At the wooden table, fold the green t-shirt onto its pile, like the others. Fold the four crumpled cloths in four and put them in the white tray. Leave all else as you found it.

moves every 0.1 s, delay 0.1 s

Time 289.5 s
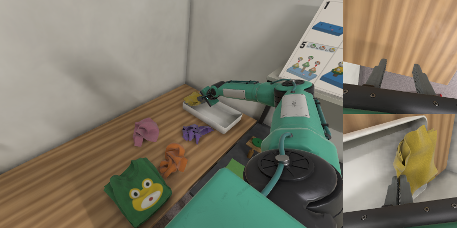C541 R552657463476578558446440559003e600573354 L354628268500600500573500432050e351553177 E457540

R510508488501500501500
R509507489
R508507490
R507505491
R507505491
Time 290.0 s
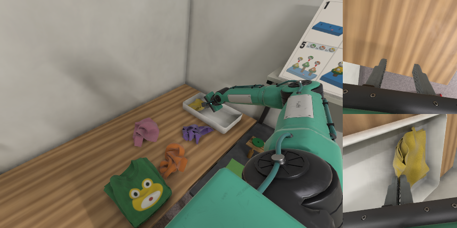C541 R557662458475577558447439559003e603572352 L354628268500600500573500432050e351553177 E457540

R507504492
R505503493
R503501495
R501500497
hold
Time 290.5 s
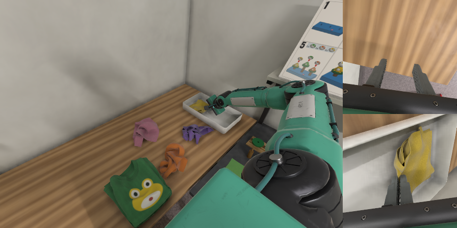C541 R560664455475578558447439559003e605572351 L354628268500600500573500432050e351553177 E457540

hold
hold
R500497498501500500510
R501497498501500500521
R502496497
R503495497
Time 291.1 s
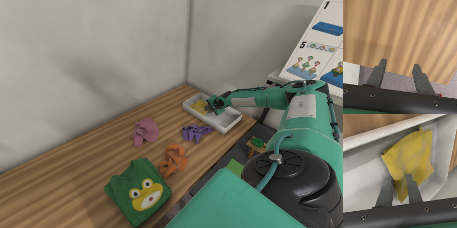C541 R560664455475577559447439559024e605571350 L354628268500600500573500432050e351553177 E457540

R503492495498500499500
R504490493496500497504
R505487490495500496500
R506484489495500495500
R506482490496500495500
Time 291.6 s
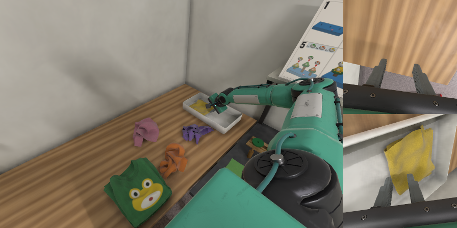C541 R562658451480582554444445562028e608568348 L354628268500600500573500432050e351553177 E457540

R503483492496500496503
R499482495495503496500
R495480497494505496500
R491479496494506496500
R488477496494507497500
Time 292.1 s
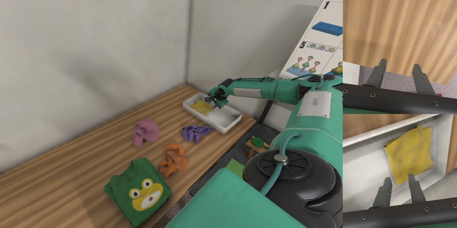C541 R561649449489588546444456570031e609566348 L354628268500600500573500432050e351553177 E457540

R486475496494507496500
R485474496494507496503
R484474495494507496500
R483475496495507496500
R483476496495507496500e484500513
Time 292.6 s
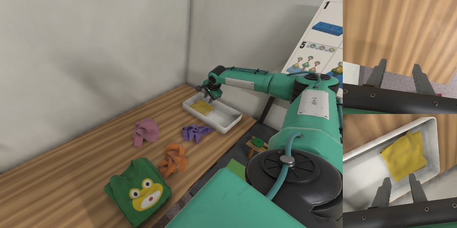C541 R554637447500593537451467581034e605566351 L354628268500600500573500432050e351553177 E457540

R485478496494507496503
R487480496494507496500
R488485496494506496500
R491488498495506497500
R494492498495506497500
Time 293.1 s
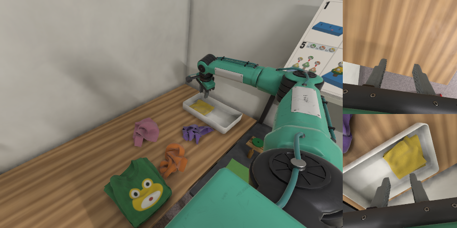C541 R547628446510596527460479589037e597567357 L354628268500600500573500432050e351553177 E457540

R498495498497504498500
R500498498499502499500
R501498499
hold
hold
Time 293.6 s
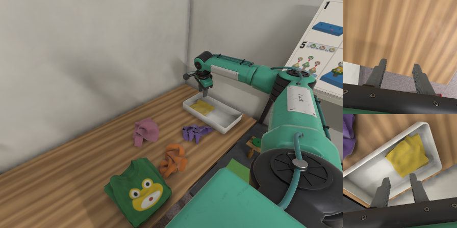C541 R546627446513596524463482591037e595567358 L354628268500600500573500432050e351553177 E457540

hold
R500499499
R500500499
hold
R500499499
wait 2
R501499496501503505500
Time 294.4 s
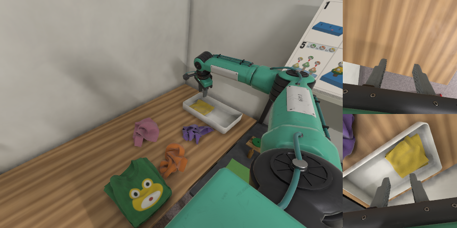C541 R546628446513596524463482591037e595567358 L354628268500600500573500432050e351553177 E457540

R503500492503506509497
R506501486504508512500
R508502480503508513500
R509504474503508513500
R510505471503508512500
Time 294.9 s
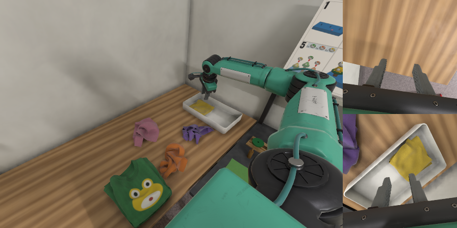C541 R549629439497596529480471594034e607564350 L354628268500600500573500432050e351553177 E457540

R512507467503508512500
R513508465503508512496
R514508463504508513500
R514509462504507513496
R514510462503507512500e524484467
